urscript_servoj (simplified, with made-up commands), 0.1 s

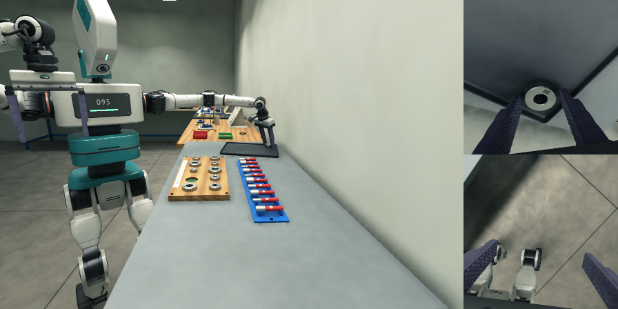R joints 120 37 -91 98 116 -104 64, 420 -160 226, 0 0 -100, 0 -100 0, 128. L joints 78 99 -83 56 -101 74 -131, 227 859 30, 0 35 -94, -100 0 0, 58. Torso joints 333. Base. Camera 1215 -134 367, -78 56 -29, 58 81 2
right: servoj([2.0893, 0.6458, -1.5819, 1.7039, 2.0295, -1.8065, 1.1109])
right: rq_move(0)
left: servoj([1.3602, 1.7300, -1.4424, 0.9747, -1.7620, 1.2841, -2.2799])
left: rq_move(139)
set_torso([0.333])
set_base([0.000, 0.000, 0.0000])

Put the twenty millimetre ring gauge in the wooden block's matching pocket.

left: servoj([1.3608, 1.7299, -1.4390, 0.9745, -1.7643, 1.2873, -2.2807])
left: rq_move(183)
